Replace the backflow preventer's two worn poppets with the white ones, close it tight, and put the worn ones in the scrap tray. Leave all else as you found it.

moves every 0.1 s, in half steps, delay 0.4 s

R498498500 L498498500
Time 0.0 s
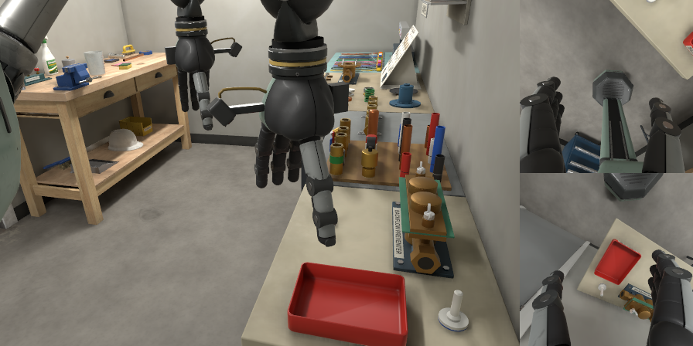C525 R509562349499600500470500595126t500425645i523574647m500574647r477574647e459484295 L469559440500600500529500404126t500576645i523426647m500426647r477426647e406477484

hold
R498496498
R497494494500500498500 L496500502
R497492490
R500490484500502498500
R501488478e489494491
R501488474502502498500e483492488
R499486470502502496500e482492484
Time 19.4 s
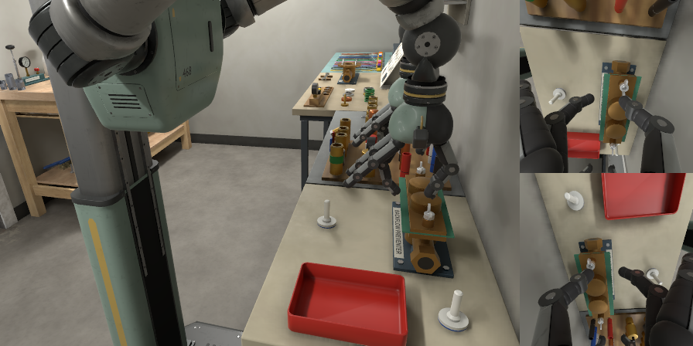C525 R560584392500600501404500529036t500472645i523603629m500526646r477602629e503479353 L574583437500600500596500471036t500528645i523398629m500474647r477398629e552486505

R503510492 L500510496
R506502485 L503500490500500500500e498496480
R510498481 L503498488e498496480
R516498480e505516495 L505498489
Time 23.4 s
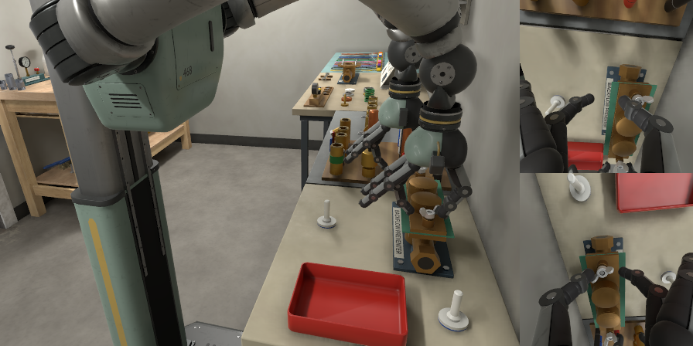C525 R568593392499600501404499530036t500472645i523603629m500526646r477602629e510488356 L571592439501600500596499471035t500527645i523398629m500474647r477398629e554490506

R456498519 L544496483t500503500
R453498492t500504499e481490474 L543498511t500504501
R459498471t500505499 L535498532t500505501
R479498455t500506499 L513498548t500505501
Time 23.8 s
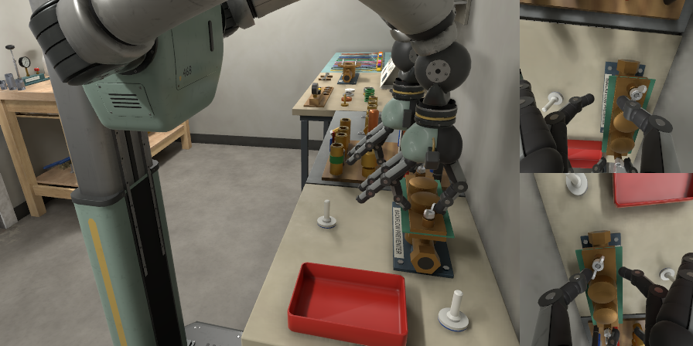C525 R567593396500600501404499530039t500469646i523603629m500526646r477602629e511488357 L573592435500600500596500471032t500524644i523398629m500474647r477398629e554491502

R504498448 L488498551t500505501e499492540
R527500459 L466498536e498492534
R543500479 L452498515e498494518
R545500507t500497501 L453500489t500497500
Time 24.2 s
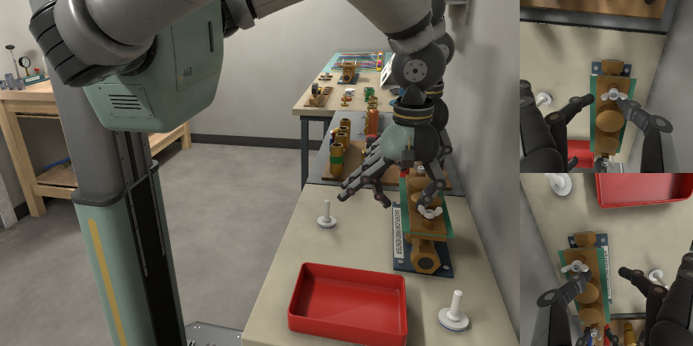C525 R558592396500600501404500529038t500470645i523603629m500526646r477602629e507486352 L581592435500600500595500470034t500526644i523398629m500474647r477398629e554491500

R539498531t500496501 L463498468t500495499
R517498546t500495501 L485498452t500494499
R490498549t500495501 L510498449t500495499
R466498534 L530498463
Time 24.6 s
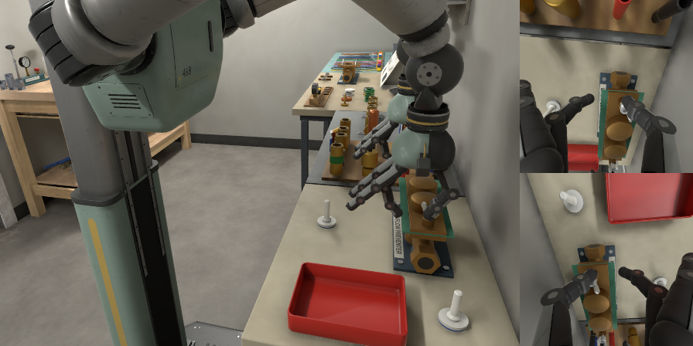C525 R563592389499600501404499529031t500477644i523603629m500526646r477602629e506487351 L576592442501600500596499471041t500533646i523398629m500474647r477398629e553490508

R452498517 L546498485
R453498490t500502500 L545498513
R463498470 L532498536t500503501
R483498454t500504499 L508498549t500504501
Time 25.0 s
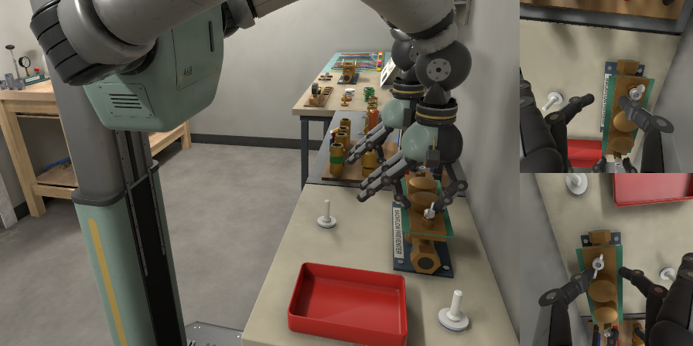C525 R567592397499600501404499530037t500471645i523603629m500526646r477602629e511488358 L573592435501600500596499471034t500526644i523398629m500474647r477398629e554490501

R506498448t500504499e488498482 L484498550t500503501
R531500461e505502507 L462498532
R546500481 L450498510
R540500507t500499500 L455498485t500498499
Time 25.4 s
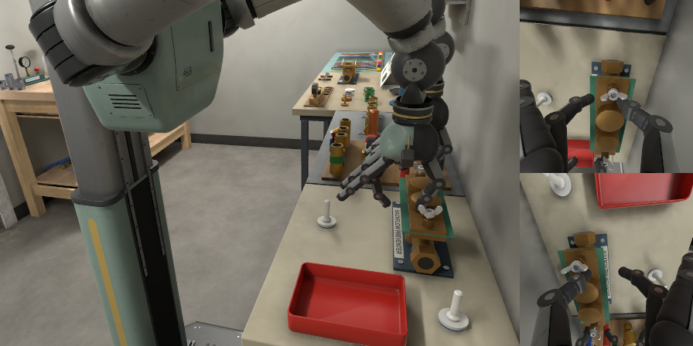C525 R558592396500600501404500529039t500469646i523603629m500526646r477602629e507487352 L581592435500600500595499470033t500525644i523398629m500474647r477398629e554491501

R526500521 L468498464t500497499
R513500524 L487498454t500496499
R504500521 L510496451e498502445
R498498514 L534498466e497502453
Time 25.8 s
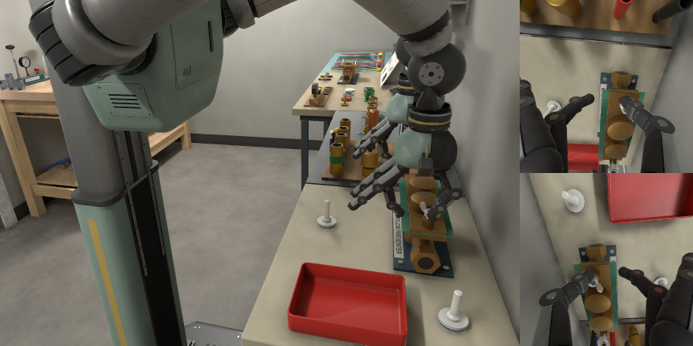C525 R564592389499600501404499529035t500473645i523603629m500526646r477602629e507487351 L575591442501600500596499471039t500531646i523398629m500474647r477398629e554490509

R497500510 L548500485
R497500512 L539500511t500501500
R495498511 L525498529
R495496509 L512498536t500501500
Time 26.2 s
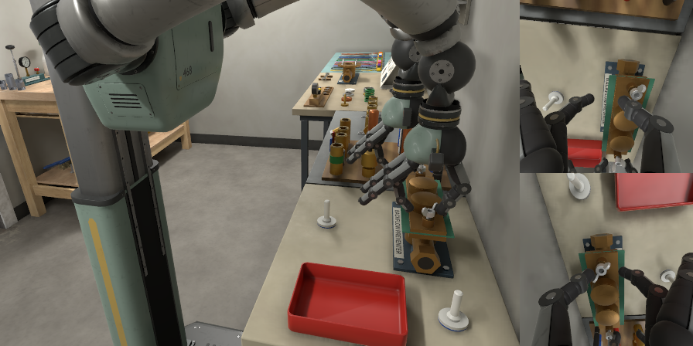C525 R568593394499600501404499529036t500473645i523603629m500526646r477602629e510488357 L573591435501600500596499471034t500526644i523398629m500474647r477398629e553490501

R495496507 L501500530
R496498504 L494500519
R496500502 L491500511
L493498505
